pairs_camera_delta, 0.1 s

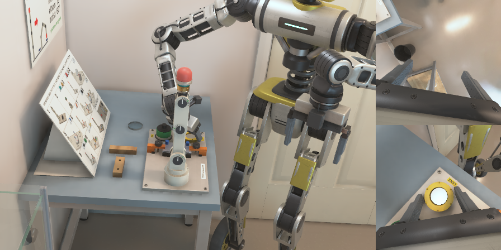R 10 34 1711, 27 50 83, 80 36 -48, 70. L 291 55 1089, -8 86 51, 83 34 -44, 110. Base. Camera 936, 8 -86 -51

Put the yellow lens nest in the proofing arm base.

R: position x=+0 y=+1 z=+1 rotation rx=-0.1 ry=+0.1 rz=-0.1 grip=+9 | L: position x=+0 y=+0 z=+0 | base forward=+0 left=+0 turn_left=+0.0
